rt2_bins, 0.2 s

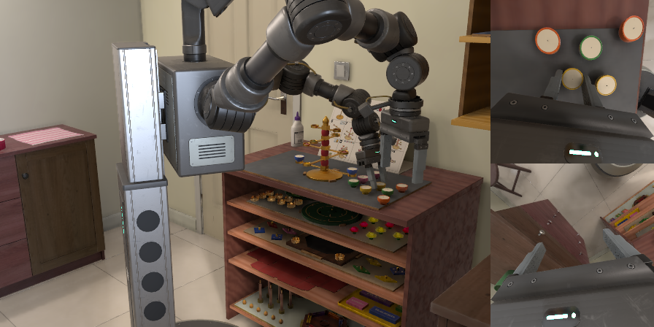R 382 -495 271, 0 0 -100, 0 100 0, 110. L 669 40 28, 8 -37 -93, -98 -21 0, 37. Base. Camera -263 -1435 619, 29 91 -29, 95 -30 -2

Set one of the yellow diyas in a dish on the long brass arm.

0 128 128 128 128 128 128 0 128 127 128 128 128 128 177 128 128 128
